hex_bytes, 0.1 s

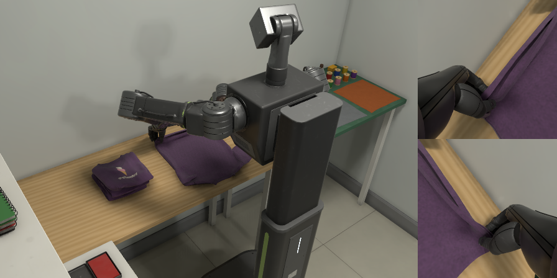R 27 1152 1695, 7 100 -6, -77 10 63, 0, tips 15 37 103, 17 49 106, 3 47 105, -10 41 102, -23 43 92. L -171 1152 1549, 2 100 -5, 35 -5 -94, 0, tips 13 -34 103, 16 -46 105, 3 -45 104, -10 -42 103, -23 -44 92. Base. Camera 1181, 2 59 81, 100 -3 0

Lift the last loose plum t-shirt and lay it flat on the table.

7FF8028058077FC80BFFF800800800800800800800800800800800800800800800800800800800800800FFF800800800800800800800800800800800800800800800800800800
